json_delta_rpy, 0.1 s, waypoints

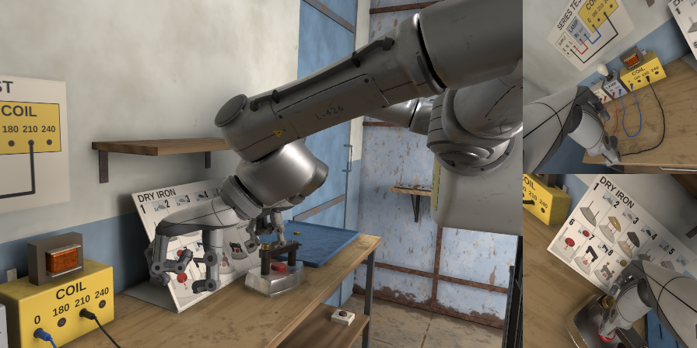R 523 70 121, 0 -1 -100, 100 -9 0, 16, tips 16 28 122, 18 74 123, 7 47 74, -11 44 66. L 455 552 210, 13 11 -99, -94 -29 -16, 19, tips 16 -26 122, 17 -75 123, 6 -47 80, -11 -43 71. Base. Camera 138 998 448, 40 -91 -13, -91 -40 3

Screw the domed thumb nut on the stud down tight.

{"right": {"position": {"x": 0.6, "y": -0.1, "z": 0.6}, "rotation": {"roll": 0.5, "pitch": 0.0, "yaw": 31.2}, "grip": 0.15, "thumb": {"thumb_x": 0.3, "thumb_y": -0.2, "thumb_z": 0.0}, "index": {"index_x": 0.0, "index_y": -0.4, "index_z": 0.1}, "middle": {"middle_x": 0.0, "middle_y": -0.1, "middle_z": 5.6}, "ring": {"ring_x": 0.0, "ring_y": -1.0, "ring_z": 4.4}}, "left": {"position": {"x": 0.2, "y": -0.4, "z": 0.1}, "rotation": {"roll": 0.0, "pitch": 0.1, "yaw": -0.2}, "thumb": {"thumb_x": -0.5, "thumb_y": 0.0, "thumb_z": 0.0}, "index": {"index_x": -0.5, "index_y": 0.2, "index_z": -0.1}, "middle": {"middle_x": 0.2, "middle_y": -0.1, "middle_z": -0.3}, "ring": {"ring_x": 0.0, "ring_y": -1.0, "ring_z": -1.3}}, "base": {"forward": -0.2, "left": -0.1, "turn_left": 0.0}}
